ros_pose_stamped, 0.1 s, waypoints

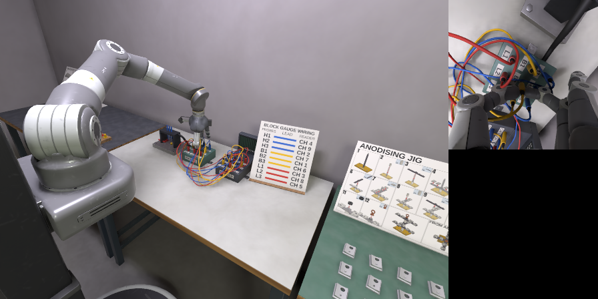R 698 201 84, 9 5 -99, 86 51 10, 6, tips 0 -18 158, 30 101 174, 0 11 160, -30 102 174. Camera -100 -551 667, 70 52 -49, 61 -79 4
pose: {position: {x: 0.6975, y: 0.2012, z: 0.0837}, orientation: {x: 0.495, y: 0.868, z: 0.044, w: 0.024}}
gripper: {position: 0.0056}
thumb: {thumb_x: 0.0000, thumb_y: -0.0178, thumb_z: 0.1578}
index: {index_x: 0.0303, index_y: 0.1012, index_z: 0.1744}
middle: {middle_x: 0.0000, middle_y: 0.0112, middle_z: 0.1600}
ring: {ring_x: -0.0303, ring_y: 0.1015, ring_z: 0.1742}

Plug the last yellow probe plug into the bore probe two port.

pose: {position: {x: 0.6955, y: 0.2051, z: 0.0965}, orientation: {x: 0.490, y: 0.870, z: 0.043, w: 0.017}}
gripper: {position: 0.0000}
thumb: {thumb_x: 0.0000, thumb_y: 0.0004, thumb_z: 0.1462}
index: {index_x: 0.0303, index_y: 0.1072, index_z: 0.1702}
middle: {middle_x: 0.0000, middle_y: -0.0168, middle_z: 0.1399}
ring: {ring_x: -0.0303, ring_y: 0.1075, ring_z: 0.1701}
